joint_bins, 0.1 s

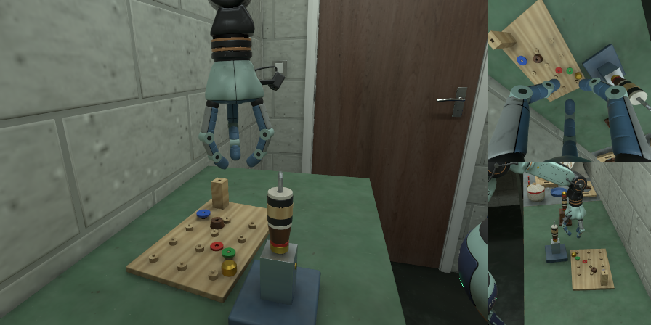R joints -33 20 95 -5 60 -96, 412 268 1054, -1 -1 -100, -66 75 0, 35, tips 0 -26 147, 22 13 147, -22 13 147. Torso joints 285. Base. Camera 133 633 1190, 56 -77 -30, -82 -58 -2

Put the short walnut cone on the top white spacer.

134 136 124 130 123 122 63 128 128 128 128 128 128 128 128 128 128 128 128 128
